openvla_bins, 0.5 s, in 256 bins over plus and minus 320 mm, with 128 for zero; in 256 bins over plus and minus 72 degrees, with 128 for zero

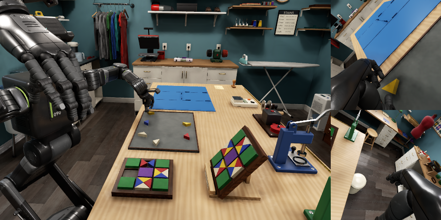R -177 -12 358, -2 93 36, 91 16 -38, 96, tips 15 -12 123, 21 106 124, 4 106 125, -13 107 122, -28 104 102. L -100 3 1376, -1 91 40, -30 38 -87, 24, tips 16 -20 107, 17 -74 107, 6 -44 74, -10 -40 66, -21 -39 59. Camera 540, 2 -93 -36

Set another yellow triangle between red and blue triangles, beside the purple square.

128 128 128 128 128 128 255 128 128 128 128 128 128 128 128 128 128 128 128 128 128 128 129 135 130 128 128 128 56 128 127 128 128 129 128 128 128 128 128 128 128 128 128 128
